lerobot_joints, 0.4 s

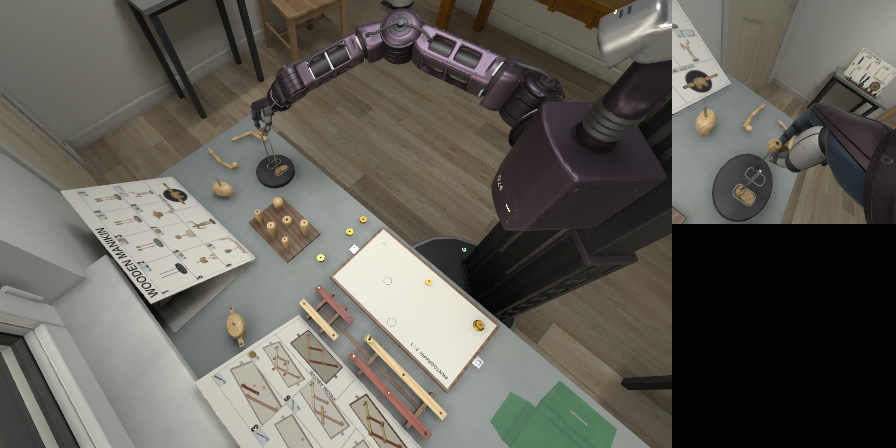R joints 100 40 -120 63 74 -47 83, 680 -309 898, 16 19 -97, 75 -66 -1, 4, tips 13 28 105, 13 52 105, 5 37 54, -8 36 48, -18 34 44. Torso joints 597. Base. Camera 480 363 1606, 0 -46 -89, -100 3 -2
{"j1.pos": 100.1, "j2.pos": 39.8, "j3.pos": -120.4, "j4.pos": 63.0, "j5.pos": 73.9, "j6.pos": -46.9, "j7.pos": 82.7, "grip.pos": 5, "thumb_x.pos": 13.1, "thumb_y.pos": 27.9, "thumb_z.pos": 104.8, "index_x.pos": 13.0, "index_y.pos": 52.4, "index_z.pos": 105.5, "middle_x.pos": 5.4, "middle_y.pos": 37.0, "middle_z.pos": 54.3, "ring_x.pos": -8.4, "ring_y.pos": 35.8, "ring_z.pos": 48.0, "little_x.pos": -18.1, "little_y.pos": 34.2, "little_z.pos": 43.8, "t1.pos": 597.0, "forward.pos": 0.0, "left.pos": 0.0, "turn_left.pos": 0.0}

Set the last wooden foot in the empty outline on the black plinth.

{"j1.pos": 91.9, "j2.pos": 37.8, "j3.pos": -119.9, "j4.pos": 59.0, "j5.pos": 69.3, "j6.pos": -41.2, "j7.pos": 86.8, "grip.pos": 0, "thumb_x.pos": 14.2, "thumb_y.pos": 36.0, "thumb_z.pos": 102.7, "index_x.pos": 13.8, "index_y.pos": 44.9, "index_z.pos": 103.1, "middle_x.pos": 5.3, "middle_y.pos": 37.0, "middle_z.pos": 54.6, "ring_x.pos": -8.6, "ring_y.pos": 35.6, "ring_z.pos": 47.8, "little_x.pos": -17.8, "little_y.pos": 34.2, "little_z.pos": 43.8, "t1.pos": 597.0, "forward.pos": 0.0, "left.pos": 0.0, "turn_left.pos": 0.0}
